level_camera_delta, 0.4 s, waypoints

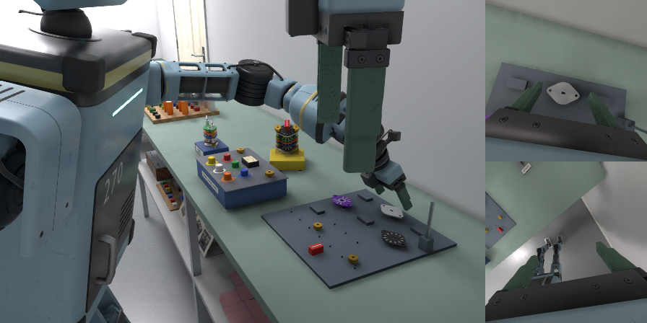R 78 106 326, 0 100 0, -2 0 -100, 110. L 358 485 923, 46 86 19, 39 -1 -92, 87. Base. Camera 547, -2 37 93, 100 4 0

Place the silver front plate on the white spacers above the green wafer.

R500500500 L500534503 B500500500
